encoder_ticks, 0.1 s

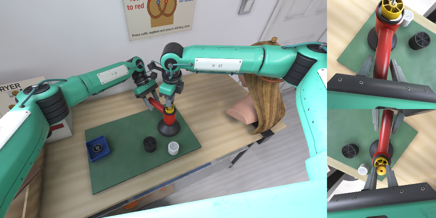R joints 90 33 -94 104 -91 86 -165, 560 -106 202, 0 0 -100, 83 -56 0, 23. L joints 78 6 -94 51 -61 85 78, 638 -43 107, -46 -35 -82, -61 79 1, 44. Torso joints 631. Base. Head -9 49. Camera 133 -12 668, 64 -10 -76, -15 -99 0
3070,2420,979,3231,1009,3026,175,23,2934,2121,984,2628,1349,3010,2938,44,631,0,0,2048,1950,2608

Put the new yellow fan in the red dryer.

3070,2418,979,3231,1008,3027,174,17,2934,2120,984,2624,1349,3012,2936,0,631,0,0,2048,1949,2608
